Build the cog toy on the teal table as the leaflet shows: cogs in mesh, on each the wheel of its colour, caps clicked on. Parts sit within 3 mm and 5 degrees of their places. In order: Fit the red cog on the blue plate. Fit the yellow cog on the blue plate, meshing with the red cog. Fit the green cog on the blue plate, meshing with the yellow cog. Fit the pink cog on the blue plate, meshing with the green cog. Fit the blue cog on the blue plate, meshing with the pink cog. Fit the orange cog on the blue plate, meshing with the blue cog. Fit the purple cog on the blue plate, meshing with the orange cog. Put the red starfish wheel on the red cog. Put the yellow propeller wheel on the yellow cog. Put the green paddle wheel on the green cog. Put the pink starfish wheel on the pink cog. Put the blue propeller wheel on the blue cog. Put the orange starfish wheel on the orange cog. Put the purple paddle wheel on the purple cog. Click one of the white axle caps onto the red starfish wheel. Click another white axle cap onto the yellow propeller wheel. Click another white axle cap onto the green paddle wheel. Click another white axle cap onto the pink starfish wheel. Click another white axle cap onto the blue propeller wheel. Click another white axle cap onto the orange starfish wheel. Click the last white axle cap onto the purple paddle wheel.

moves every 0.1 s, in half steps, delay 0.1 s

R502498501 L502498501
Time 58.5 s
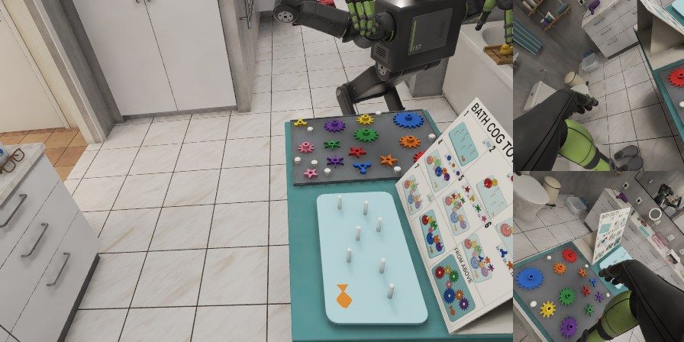C540 R565602523500600500530500405096t515488623i521606624m504606625r487607622l472604602e515601586 L655614509500600500471500596096t515512623i521394624m504394625r487393622l472396602e717582564

hold
Li501500500r500511501l500502501
Li502500500m501500500r500542494l502524507
Li502500500m502500500r502563467l506554496
Lr503550448l507560468
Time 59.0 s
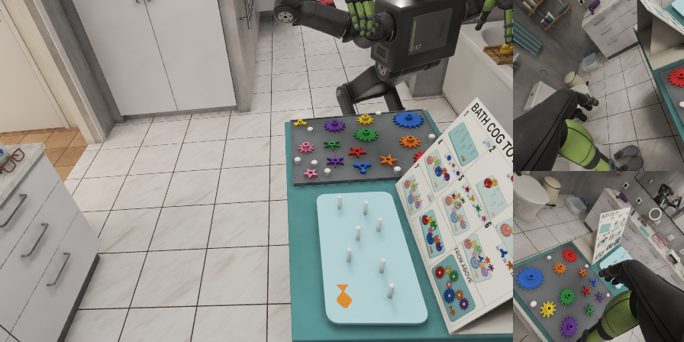C540 R565602523500600500530500405096t515488623i521606624m504606625r487607622l472604602e515601586 L655614509500600500471500596096t515512623i523395624m505394625r487424620l473412608e717582564

Ll505537455
Ll501510466
Ll500500486
Lr500499495l500499494
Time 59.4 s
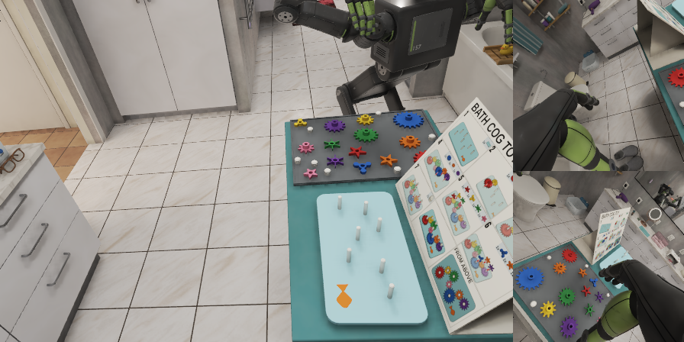C540 R565602523500600500530500405096t515488623i521606624m504606625r487607622l472604602e515601586 L655614509500600500471500596096t515512623i523394624m506394625r490461571l478462564e717582564

B499499500
B498495501
R502498501 B496490503
B493485504
